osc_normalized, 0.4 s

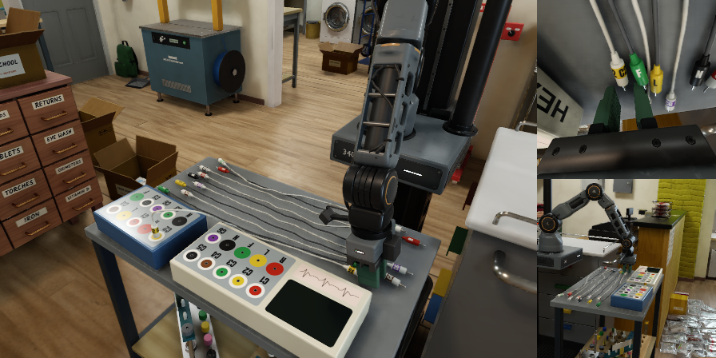R 498 157 859, 0 18 -98, -100 1 1, 21. Base. Camera 1004 283 1372, -69 -50 -53, -59 81 1

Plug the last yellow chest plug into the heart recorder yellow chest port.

[0.002, -0.038, 0.130, 0.229, 0.007, -0.001, 0.55, 0.000, 0.000, 0.000]
